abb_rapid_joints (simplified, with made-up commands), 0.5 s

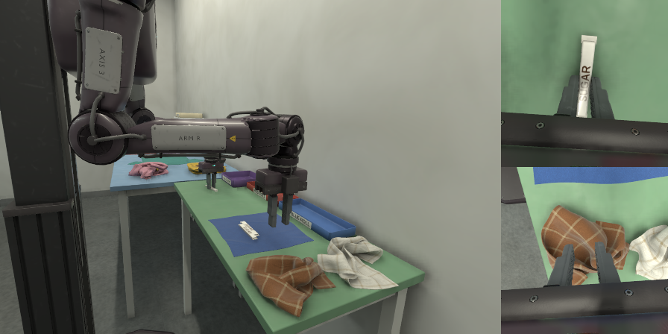R joints -12 -8 16 109 -37 -97 -71, 371 -250 122, 0 0 -100, 100 -1 0, 25. L joints 4 19 19 66 -51 -69 -51, 418 419 13, 0 0 -100, -98 -19 0, 14. Torso joints 871. Base. Camera 58 -721 365, 43 88 -21, 90 -44 3
T_ROB_R: MoveAbsJ [-12.3,-8.0,16.2,109.4,-36.6,-96.6,-70.9], v10, fine, tool0;
T_ROB_R: g_MoveTo 25.1;
T_ROB_L: MoveAbsJ [3.8,18.9,19.3,66.4,-51.2,-68.7,-51.1], v10, fine, tool0;
T_ROB_L: g_MoveTo 13.6;
Set_torso [870.9];
Set_base [0.0,0.0,0.0];

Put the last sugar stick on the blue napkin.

T_ROB_L: MoveAbsJ [3.4,16.6,23.0,71.1,-56.3,-73.3,-48.4], v40, fine, tool0;
T_ROB_L: g_MoveTo 11.5;
Set_base [0.0,0.1,0.0];
